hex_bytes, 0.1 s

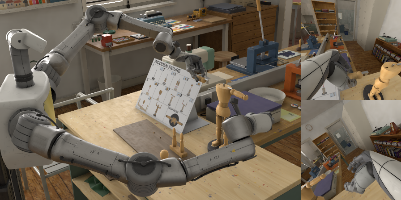R 351 659 1289, 0 39 92, 100 0 0, 39, tips 14 23 134, 26 78 136, 7 78 135, -11 43 71. L 195 637 1673, 33 82 -47, -82 0 -58, 9, tips 16 -32 134, 17 -66 136, 7 -49 68, -11 -47 60. Base. Camera 939, -2 40 91, 100 5 0

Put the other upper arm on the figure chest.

7FF7FF7FB800800800A0A80080080080080080080080080080080080091081B8188037F47E9FFF800800800800800800800800800800800800800800800
